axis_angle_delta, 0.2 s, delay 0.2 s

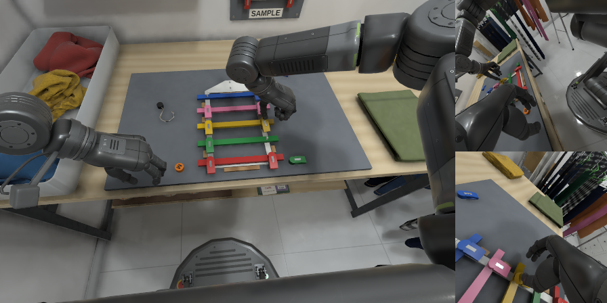R 495 -184 61, -1 0 -100, -1 -100 0, 32, tips 15 23 124, 24 70 125, 6 70 126, -10 41 66, -21 39 59. L 301 158 105, 0 0 -100, -7 100 0, 32, tips 15 -23 125, 24 -70 126, 7 -70 125, -10 -40 66, -21 -39 59. Base. Head -5 54. Camera 103 -6 522, 52 -6 -86, -9 -100 1

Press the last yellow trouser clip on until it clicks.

right position: 0.4 -0.1 -0.6; rotation: -0.51 -0.86 -0.04 0.2; gripper: 3.2; thumb: 0.0 -0.1 0.0; index: 0.0 0.0 0.0; middle: 0.0 0.0 0.0; ring: 0.0 0.0 0.0; little: 0.0 0.0 0.0
left position: 0.0 0.1 0.0; thumb: 0.0 0.0 0.0; middle: 0.0 0.0 0.0; ring: 0.0 -0.1 -0.1; little: 0.0 0.0 0.0
base: 0.0 0.0 0.0
head: 0.0 -0.1
